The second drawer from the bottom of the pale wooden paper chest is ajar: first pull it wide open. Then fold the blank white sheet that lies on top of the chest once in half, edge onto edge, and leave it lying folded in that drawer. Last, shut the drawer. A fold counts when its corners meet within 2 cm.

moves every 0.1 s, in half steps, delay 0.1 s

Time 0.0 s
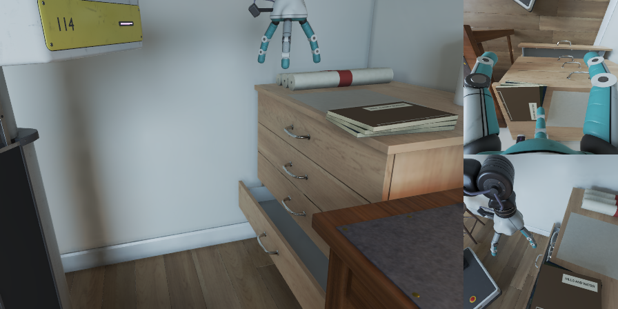C520 R534518475501600500520500598142t500418647i571541647m429541647e514456459

hold
R499500508502504499500t500504500i497498500m503498500
R497500520502510496500t500507500i494496500m506497500
R494500533503518493500t500510500i491495500m509495500
R492500545503524490500t500510500i491495500m509495500
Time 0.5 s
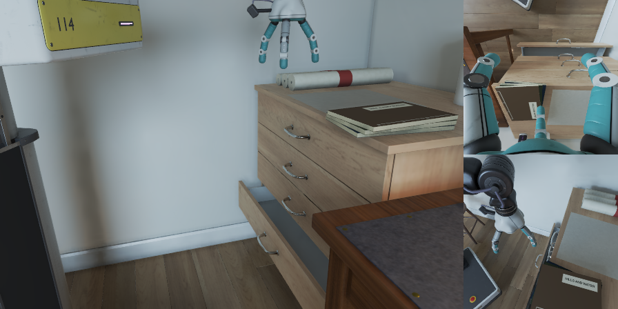C520 R534518477502600501525498597137t500423647i566538647m434538647e513456461

R491498553505530489500t500509500i491495500m509495500
R489498557505532489500t500507500i491495500m509495500
R490498559506532488500t500505500i491495500m509495500
R491496560508532487500t500505500i491495500m509495500
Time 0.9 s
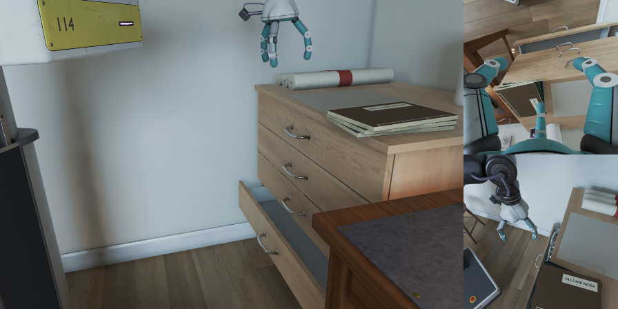C520 R532518488510599503544493590113t500434647i555532647m445532647e508456468

R491496560509532489500t500506500i491495500m509494500
R488496560509532489500t500507500i491495500m509494500
R490494559509532489500t500508500i490494500m509494500
R490494559512532489500t500508500i490494500m510495500
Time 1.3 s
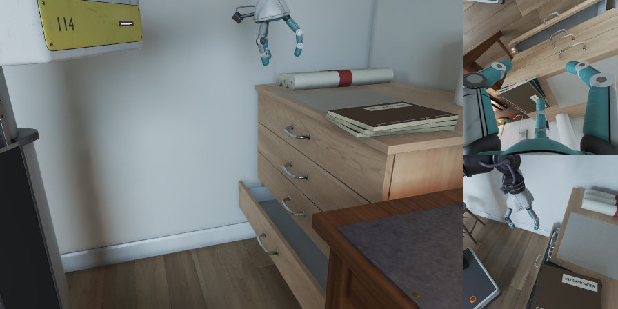C520 R530517500519598505562484577092t500442647i545526647m455526647e502456477

R490494559512532489500t500508500i490494500m510495500
R488494560512532489500t500508500i490494500m511494500
R489492561513530491500t500508500i490494500m511494500
R491492560513530491500t500509500i495497500m506496500
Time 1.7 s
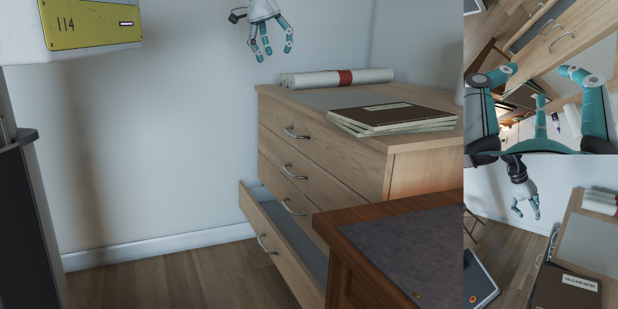C520 R528515512528596507576473560068t500452647i534519647m467519647e497456487

R490490559513530491500t500510500i495497500m505497500
R490490559515530490500t500511500i496498500m503498500
R490492556516528491500t500511500
R492492547514526492500t500504499i493496498m507496498
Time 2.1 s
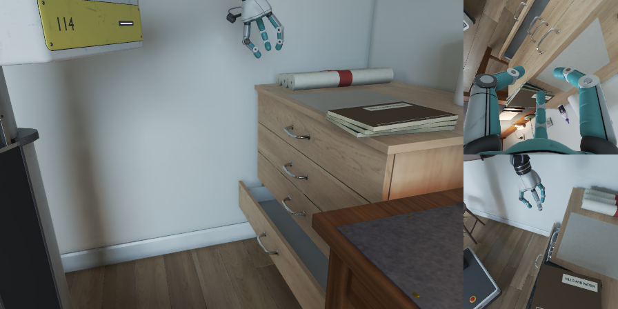C520 R526513525536593510584463540050t500464647i527516647m473516647e491456496

R495492538511520495500t500510496i486492494m514492494
R495494528507514495500t500502500i500500499m500500499
R497496517505508497500i504503501m496503501
Rt500498502
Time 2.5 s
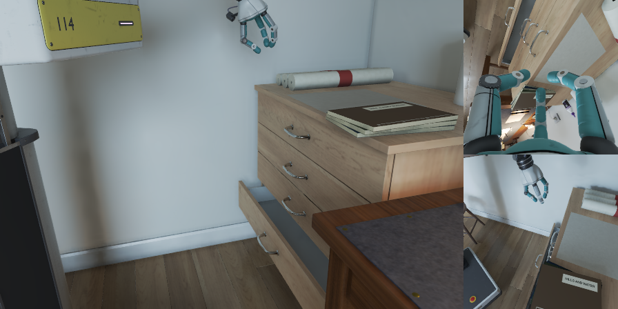C520 R525512532541591511587458526034t500471645i520511644m480511644e488456503

hold
hold
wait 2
R500504500
R500510500
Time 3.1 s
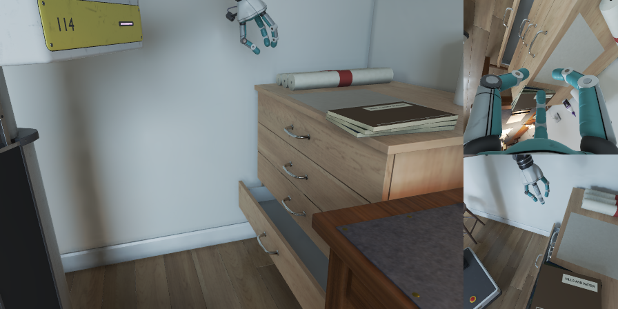C520 R525512532541590512587457525044t500470647i525515646m475515646e487456504

R500518500e501518502
R500524500e500524500
R500532500e500530500
R500538500e500538500
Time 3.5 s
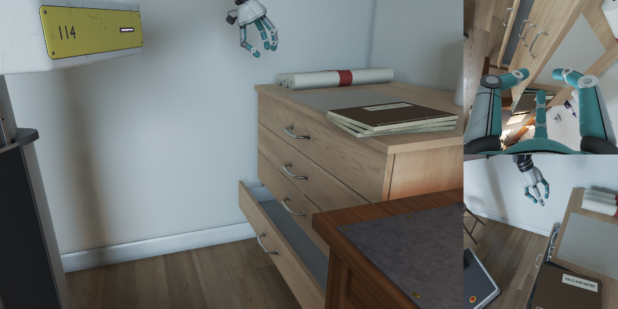C520 R525515532541590512587457525044t500470647i525515646m475515646e487460504

R500544500e503542500
R500550500e503546500
R500556500e506548501
R500560500e507548503
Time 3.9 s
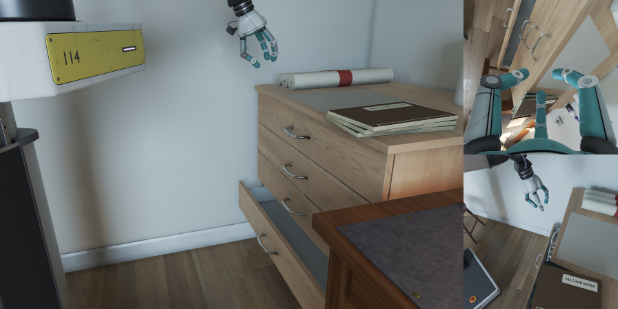C520 R525524532541590512587457525044t500470647i525515646m475515646e487468504

R499558498e506548501
R499558498e503548500
R500558500e503548500
R500558500e503548500
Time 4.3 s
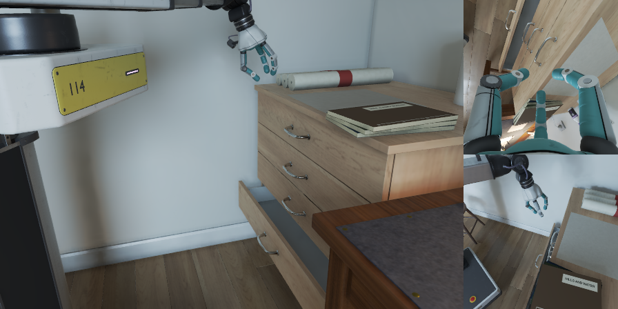C520 R525534532540591511588459525044t500470647i525515646m475515646e488478504

R500560500e503548500
R499558498e503548500
R500558500e503548500
R500558500e503548500
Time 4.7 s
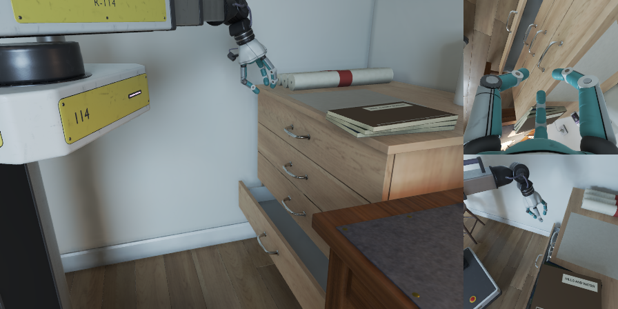C520 R525544532539591511588459525044t500470647i525515646m475515646e488488504

R500558500e503548500
R500556500e500548500
R500556500e503548500
R500558500e503548500
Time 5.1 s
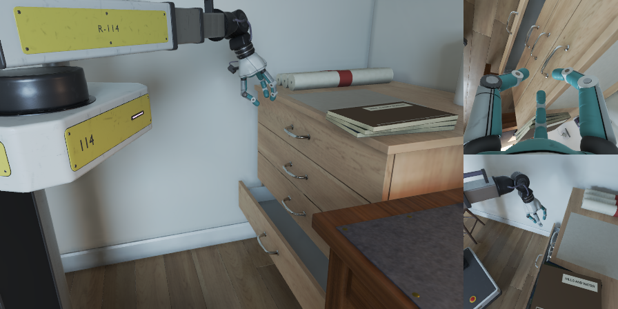C520 R525554532540591511588459525044t500470647i525515646m475515646e488498504

R500558500e503548500
R500560500e503548500
R500556500e502548499
R502556499e502548499
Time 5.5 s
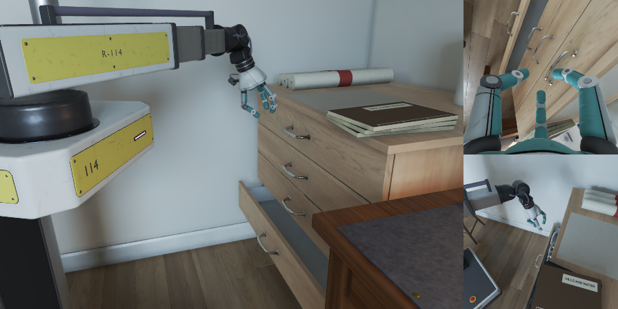C520 R525564532539591511588459525044t500470647i525515646m475515646e488508504

R499556498e502548499
R500558500e503548500
R500558500e501548502
R500556500e503548500
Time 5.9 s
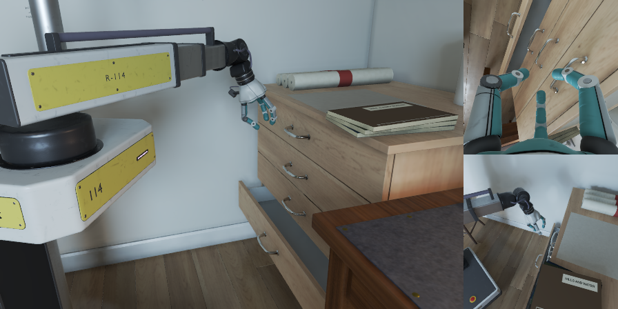C520 R525574532540591511588459525044t500470647i525515646m475515646e488518504

R499558498e503548500
R500556500e501548502
R500558500e503548500
R500558500e503548500
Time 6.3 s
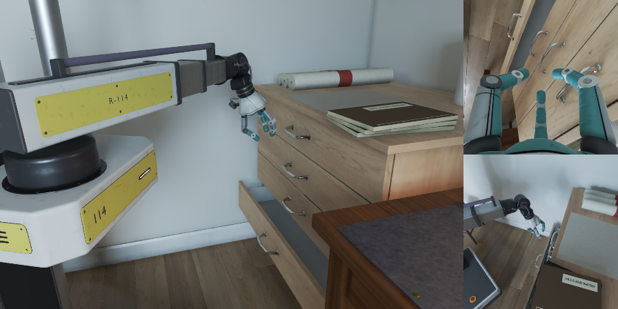C520 R525583532540591511588459525044t500470647i525515646m475515646e488528504

R500558500e501548502
R500558500e503548500
R500556500e501548502
R500558500e501548502
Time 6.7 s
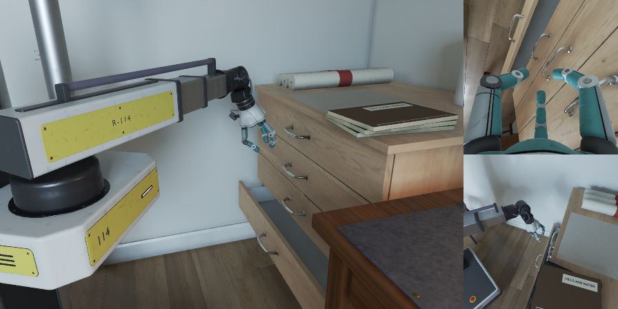C520 R525594532540591511588459525044t500470647i525515646m475515646e488538504

R500558500e503548500
R500556500e500548500
R500550500e497548500
R500542500e493546497
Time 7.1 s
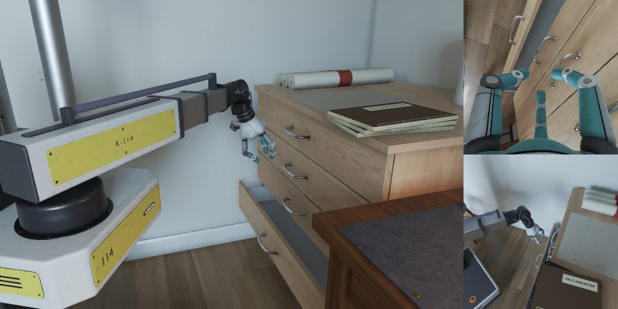C520 R525604532540591511588459525044t500470647i525515646m475515646e488548504

R500534500e496536498
R500522500e499524498
R500512500e500512500
hold
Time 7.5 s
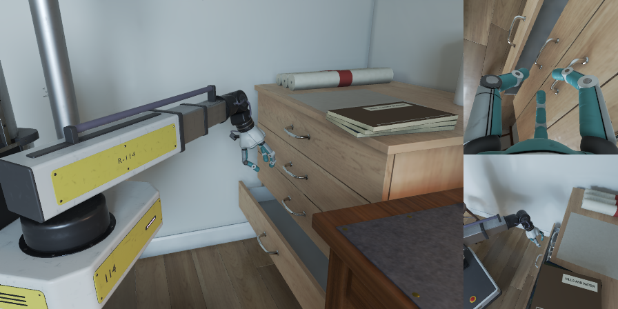C520 R525611532541590512587457525044t500470647i525515646m475515646e487556504

R500502500
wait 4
R499504498
R499512498e500512500
R500522500e500522500
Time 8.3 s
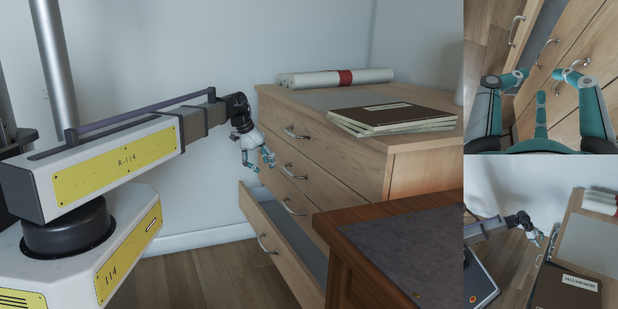C520 R525612532541590512587457525044t500470647i525515646m475515646e487557504

R500530500e501530502
R500538500e501538502
R500546500e503544500
R500552500e504548502
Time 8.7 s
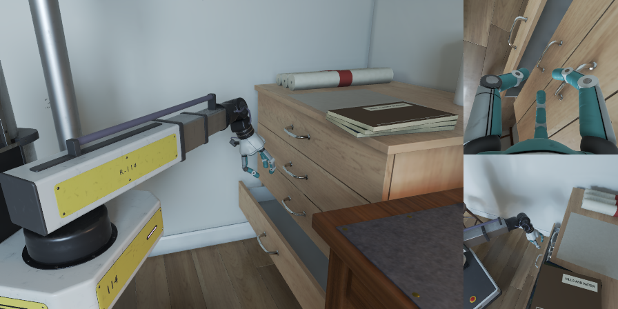C520 R525618532541590512587457525044t500470647i525515646m475515646e487562504

R500558500e507548503
R500562500e508548504
R500560500e507548503
R500556500e503548500
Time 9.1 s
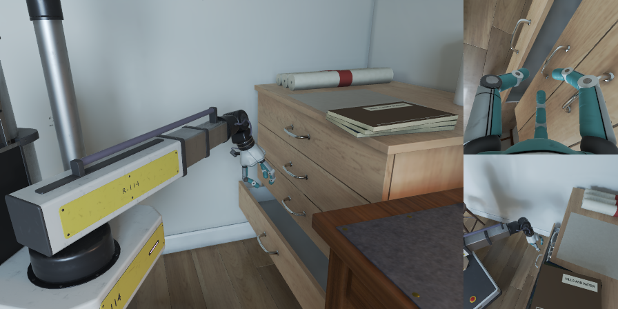C520 R525628532540591511588459525044t500470647i525515646m475515646e488572504

R500558500e503548500
R500558500e503548500
R500558500e503548500
R500556500e500548500
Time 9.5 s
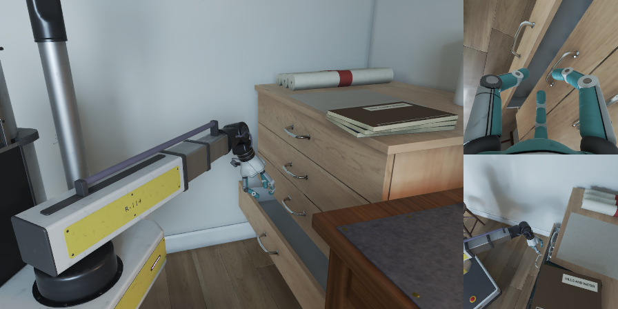C520 R525638532540591511588459525044t500470647i525515646m475515646e488582504

R500556500e500548500
R500558500e502548499
R500558500e503548500
R500558500e503548500
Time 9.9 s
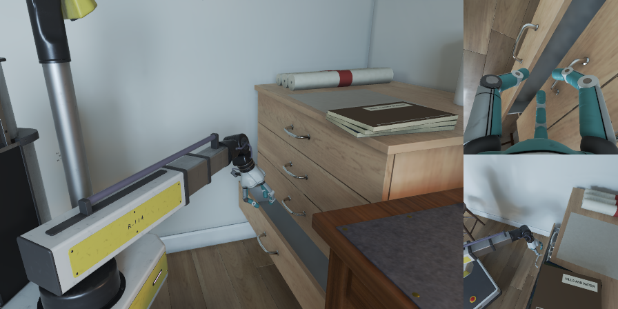C520 R525648532540591511588459525044t500470647i525515646m475515646e488592504

R499558498e502548499
R499558498e503548500
R500558500e503548500
R500558500e503548500
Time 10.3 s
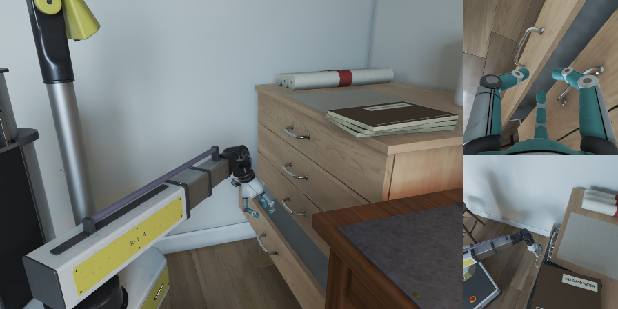C520 R525658532540591511588459525044t500470647i525515646m475515646e488602504

R500558500e503548500
R500556500e501548502
R500558500e503548500
R500556500e501548502
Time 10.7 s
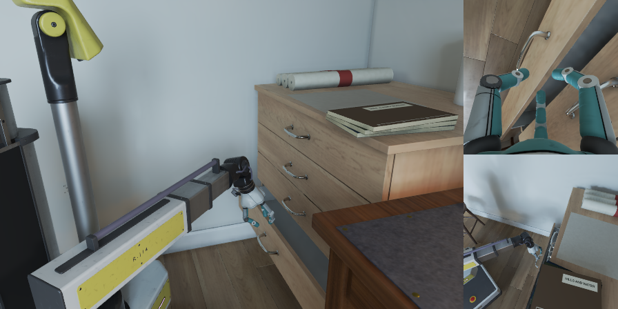C520 R525668532540591511588459525044t500470647i525515646m475515646e488612504

R500556500e503548500
R500558500e503548500
R500556500e503548500
R500558500e503548500
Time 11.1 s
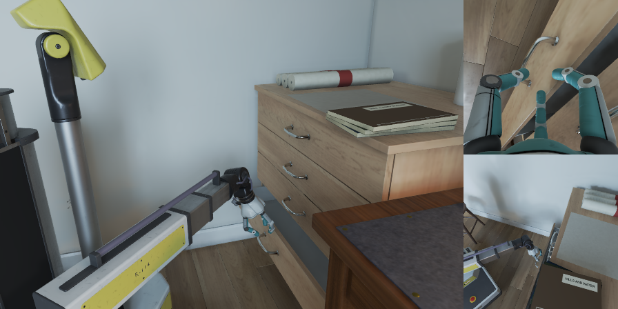C520 R525677532540591511588459525044t500470647i525515646m475515646e488622504

R500556500e501548502
R500556500e501548502
R500552500e499548498
R500544500e496548498
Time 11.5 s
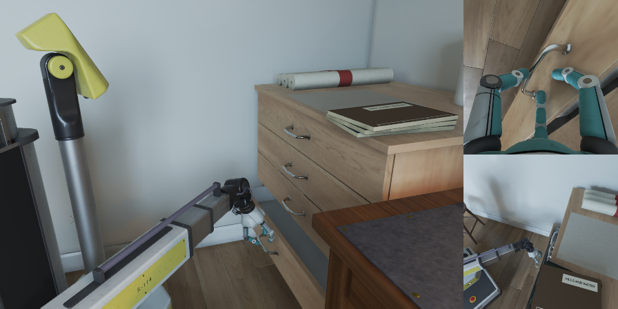C520 R525688532540591511588459525044t500470647i525515646m475515646e488632504

R500534500e496536498
R500522500e499524498
R500512500e500512500
hold
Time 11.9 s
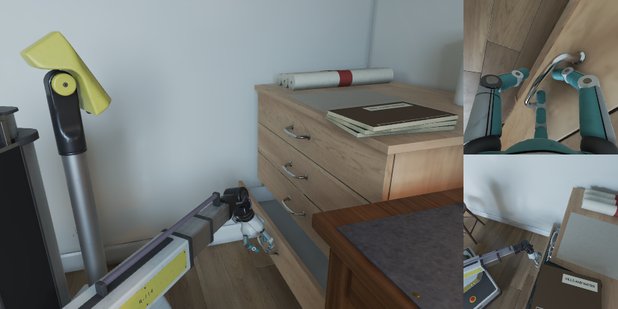C520 R525696532541590512587457525044t500470647i525515646m475515646e487640504

hold
hold
Rt500503500i499499501m501499501
Rt500505500i497498501m503498501
Rt500505500i496497500m504497500
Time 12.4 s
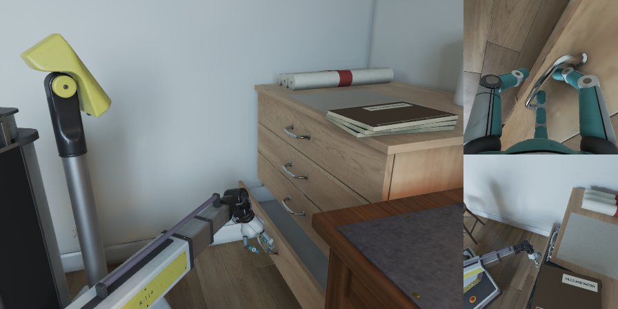C520 R525696532541590512587457525044t500470647i526515646m474515646e487641504

Rt500505500i495497500m505497500
Rt500505500i495497500m505497500
Rt500505500i495497500m505497500
Rt500505500i495497500m505497500
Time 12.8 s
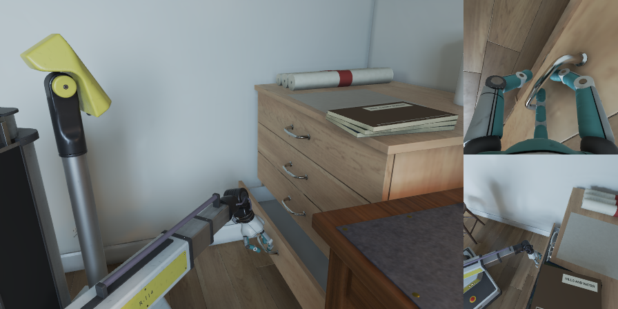C520 R525696532541590512587457525034t500476647i522513647m479513647e487641504

Rt500505500i495497500m505497500
Rt500505500i495497500m505497500
Rt500505500i495497500m505497500
Rt500505500i495497500m505497500
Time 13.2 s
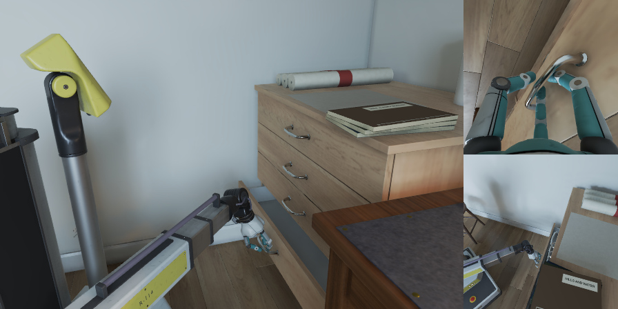C520 R525696532541590512587457525021t500482647i516509647m484509647e487641504

Rt500505500i495497500m505497500
Rt500505500i495497500m505497500
Rt500505500i495497500m506497500
Rt500505499i494497499m506497499
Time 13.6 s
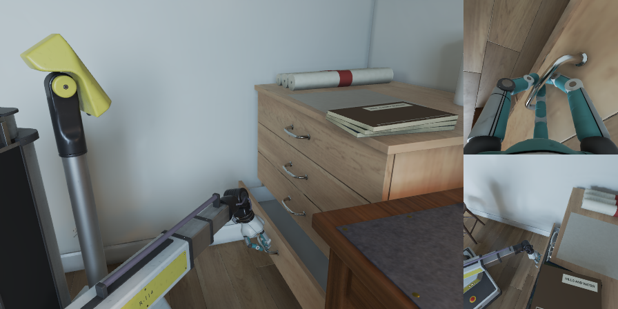C520 R525696532541590512587457525007t500489647i510506647m490506647e487641504

Rt500502499i497498498m503498498
Rt500508495i490494493m509494493
Rt500515490i481489485m519489485
Rt500523485i473485477m527485477
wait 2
Ri475487479
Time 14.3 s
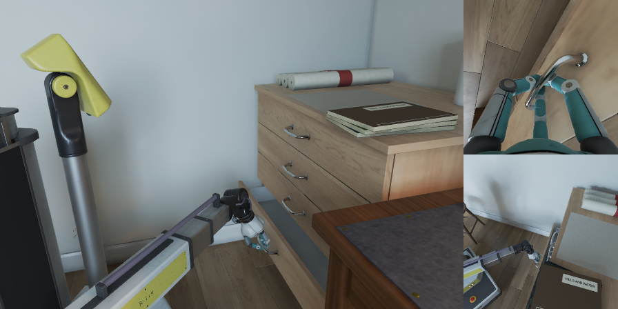C520 R525696532541590512587457525000t500492646i505501645m495501645e487641504

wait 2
R493498497m525487479
R475498493
R452500487
R423500478
R402500471
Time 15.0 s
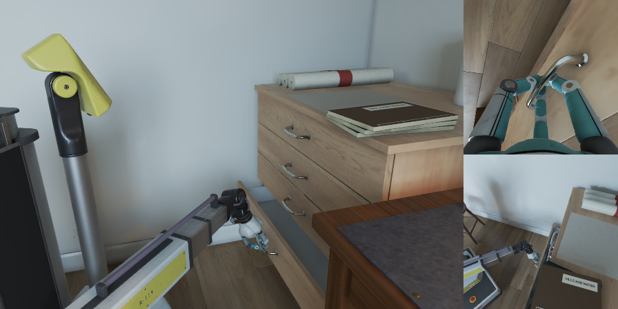C520 R522696531542590512587457524000t500493645i505503645m495503645e484641503

R389500468
R387500467
R387500467
R389500468
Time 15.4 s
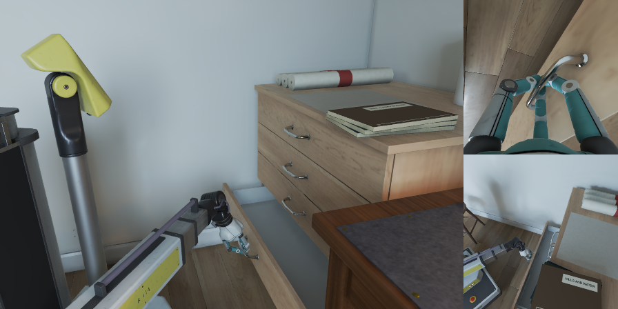C520 R503696526542590512587457525000t500493646i505503645m495503645e467641496

R389500468
R389500468
R392500468500500503500
R401500470
